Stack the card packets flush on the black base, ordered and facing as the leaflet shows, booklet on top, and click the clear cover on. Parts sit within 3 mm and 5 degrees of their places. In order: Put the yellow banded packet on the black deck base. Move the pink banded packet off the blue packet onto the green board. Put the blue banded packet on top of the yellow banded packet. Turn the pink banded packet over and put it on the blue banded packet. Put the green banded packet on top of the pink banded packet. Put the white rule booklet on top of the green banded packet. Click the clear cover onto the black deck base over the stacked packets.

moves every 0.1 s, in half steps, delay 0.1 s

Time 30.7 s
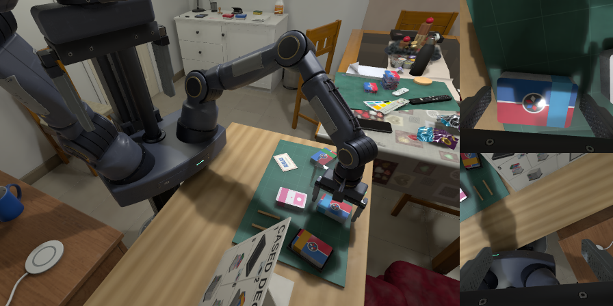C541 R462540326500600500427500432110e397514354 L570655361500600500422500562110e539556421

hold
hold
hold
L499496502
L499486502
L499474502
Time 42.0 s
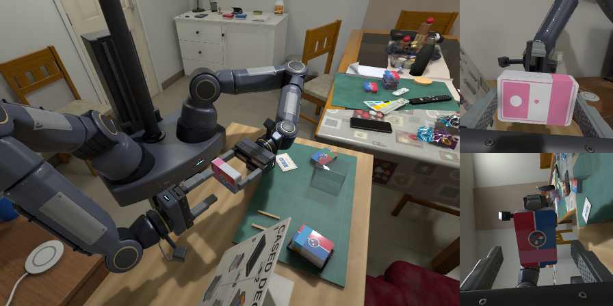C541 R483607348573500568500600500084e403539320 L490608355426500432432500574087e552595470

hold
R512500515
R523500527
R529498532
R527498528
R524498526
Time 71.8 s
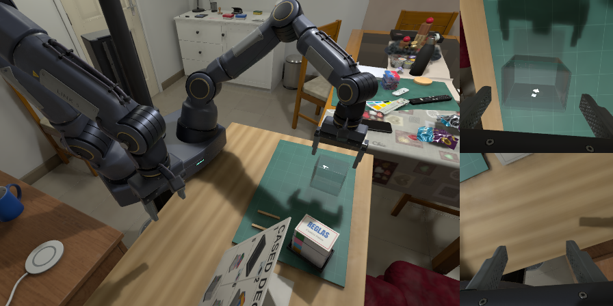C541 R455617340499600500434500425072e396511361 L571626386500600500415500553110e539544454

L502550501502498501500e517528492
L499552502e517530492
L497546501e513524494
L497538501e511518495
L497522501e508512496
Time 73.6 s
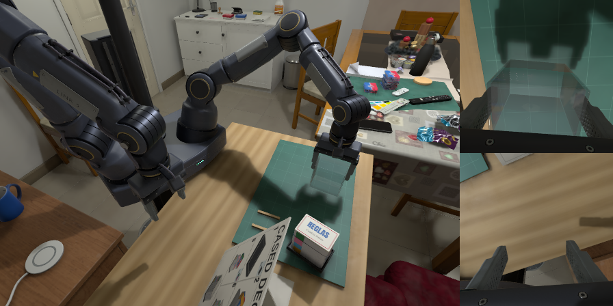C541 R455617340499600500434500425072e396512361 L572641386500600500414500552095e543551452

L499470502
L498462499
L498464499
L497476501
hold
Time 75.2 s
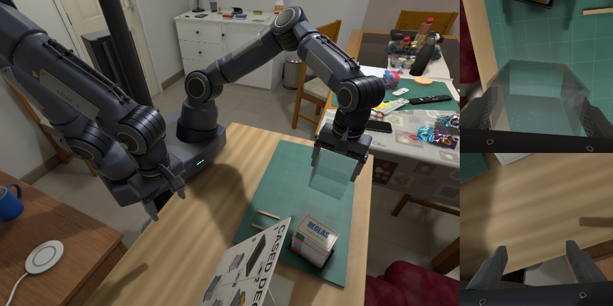C541 R455617340499600500434499425072e396511361 L561618364499600501418499557095e539546440

L446460397498510499500e479516409
L446466394498510499500
L449480396500510500500
L449494401500508500500
L465514433499506497500
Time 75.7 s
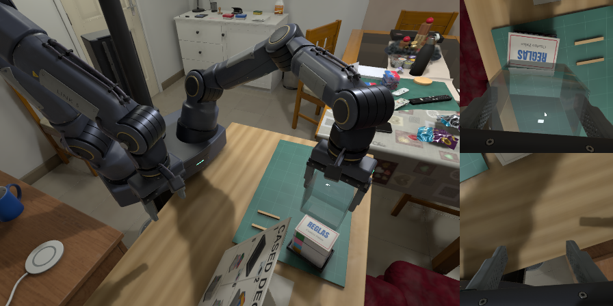C541 R455617340499600500434500425072e396511361 L547610334499600501424499565095e530553410

L481522463
L495518489
L497506498499500502500
hold
hold
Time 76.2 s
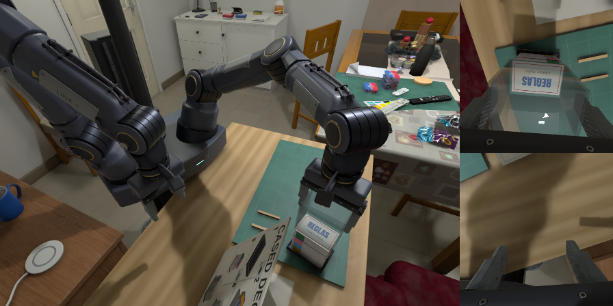C541 R455617340500600500434500425072e395511361 L544613329500600500425500566095e529555406

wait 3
L499498504
hold
hold
L499498502
hold
L499502502
L498510503
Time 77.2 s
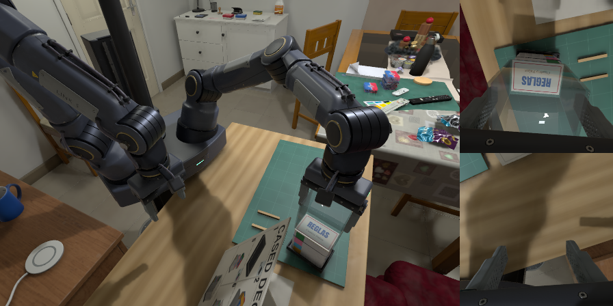C541 R455617340500600500434500425072e395511361 L545613329500600500425500566095e529555406

L498518503
L498518503
L499512502
L499504502
hold
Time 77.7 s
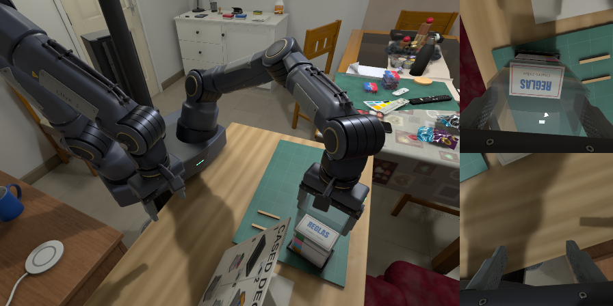C541 R455617340500600500434500425072e395511361 L544617329500600500425500566095e530556406

hold
L499516502
L499534502
L499550502
L499554502e514528500
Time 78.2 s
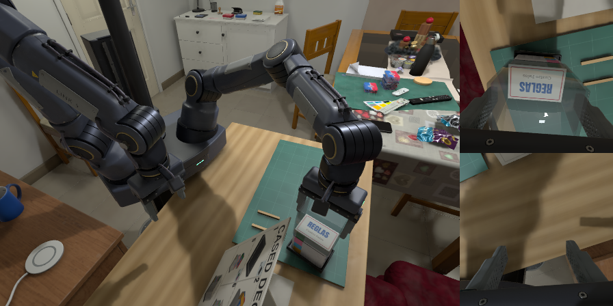C541 R455617340500600500434500425072e395512361 L544621329500600500425499566095e530557406

L498560503500502500500
L498556503
L499544502
L499530502
L499524502
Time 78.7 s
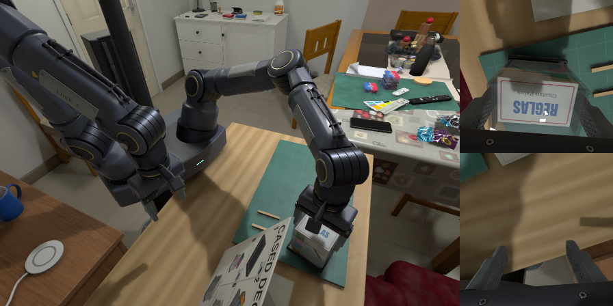C541 R455617340499600500434500425072e396511361 L544636329500600500425499567095e533564406

L499522502
L499520502
L499520502
L499522502
hold
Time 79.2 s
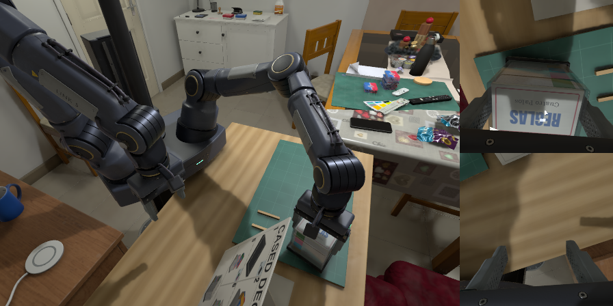C541 R454617340500600500434500425072e396511361 L544639329500600500425500567095e534565405

hold
L500514500
L500508500
L500502500
L499496502
hold
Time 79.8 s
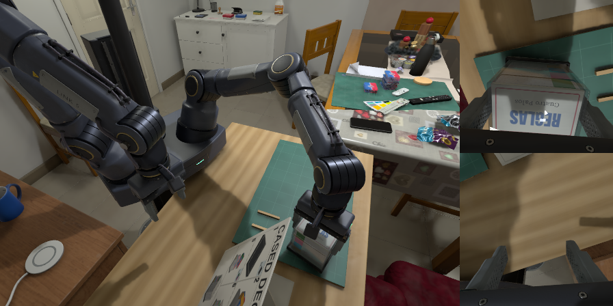C541 R455617340499600500434500425072e396511361 L544639329500600501425499567095e534565405

L499496502
hold
hold
hold
L499500502500500500515
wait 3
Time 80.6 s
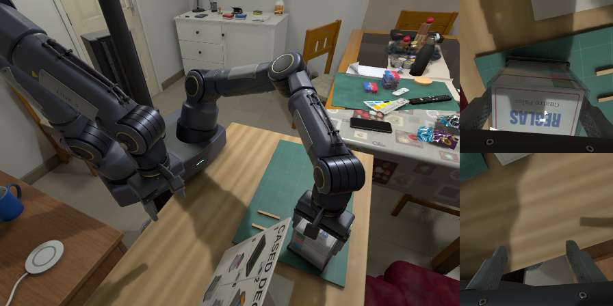C541 R455617340500600500434500425072e396511361 L544639329500600500425500567103e534565405

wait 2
L499496502
L499478502
L499458502
L498436503
L493426510
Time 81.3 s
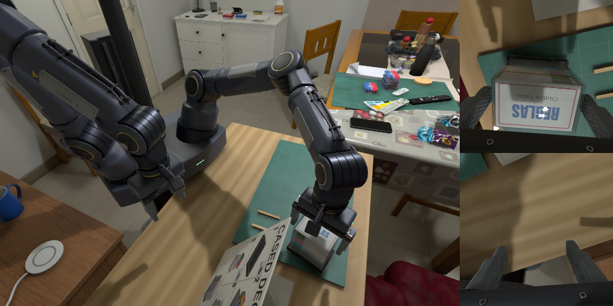C541 R455617340499600500434500425072e396511361 L545635329500600501425500567110e533563406

L478422536e502452540
L459428569e509438569
L446442591e509430590
L443460596e503436589
L453478577
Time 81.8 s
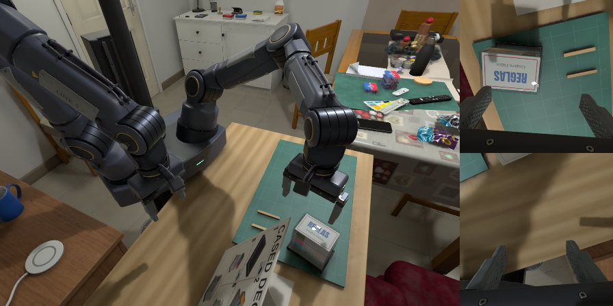C541 R455617340499600500434500425072e396511361 L537617341500600500425500567110e533549419

L466488554
L484496528
hold
hold
hold
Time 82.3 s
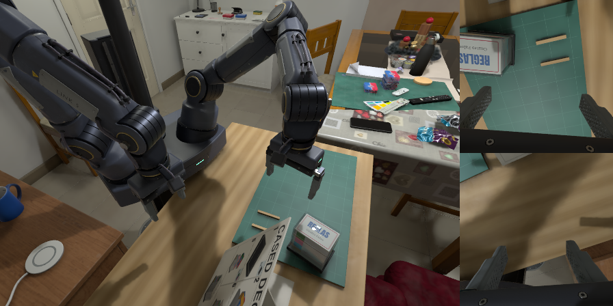C541 R455617340499600500434500425072e396511361 L530614353500600500425500567110e533541430

hold
hold
hold
hold
hold
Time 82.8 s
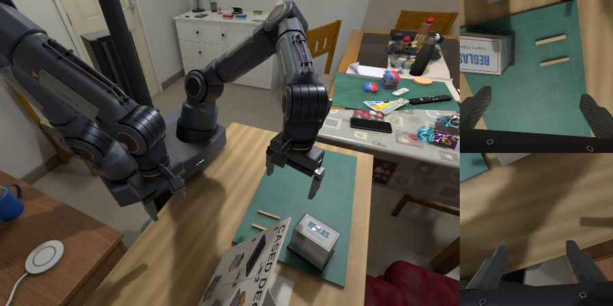C541 R455617340499600500434500425072e396511361 L530614353500600501425499567110e533541430

hold
hold
hold
hold
hold
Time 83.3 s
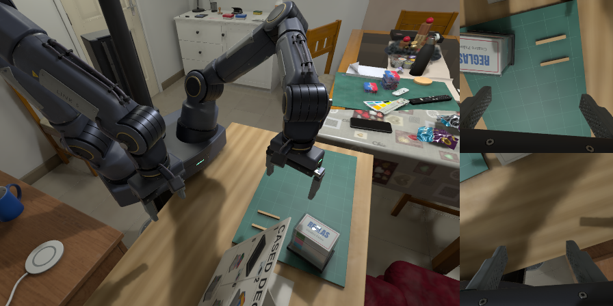C541 R455617340499600500434500425072e396511361 L530614353500600501425499567110e533541430

done
